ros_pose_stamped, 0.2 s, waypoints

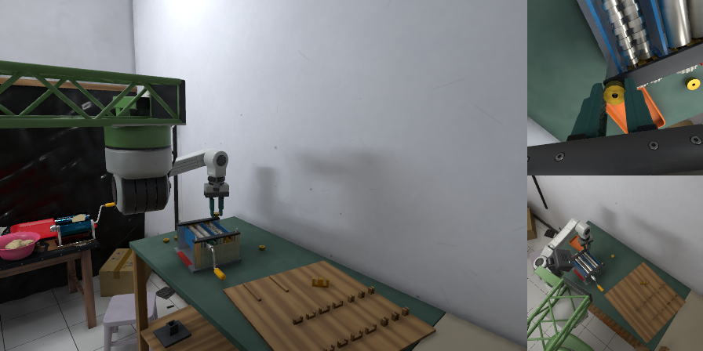R 780 286 138, 1 0 -100, -89 46 0, 25. Base. Camera -3 -701 569, 72 67 -21, 69 -73 4
pose: {position: {x: 0.7800, y: 0.2864, z: 0.1383}, orientation: {x: -0.521, y: 0.854, z: 0.000, w: 0.004}}
gripper: {position: 0.0245}
base: {forward: 0.0000, left: 0.0000, turn_left: 0.000}

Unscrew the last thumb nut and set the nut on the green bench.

pose: {position: {x: 0.7802, y: 0.2866, z: 0.1390}, orientation: {x: -0.706, y: 0.708, z: -0.002, w: 0.001}}
gripper: {position: 0.0000}
base: {forward: 0.0001, left: -0.0001, turn_left: 0.000}
